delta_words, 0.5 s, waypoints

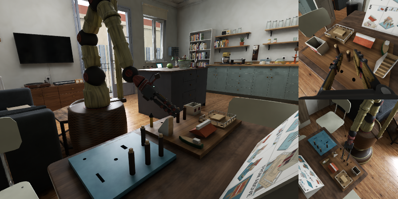R 116 233 692, 76 62 -20, -25 0 -97, 38. Camera 1062, -1 25 97, 100 3 0

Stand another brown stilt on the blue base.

R right 20 down 19 near 5 tipaway 0 close 29
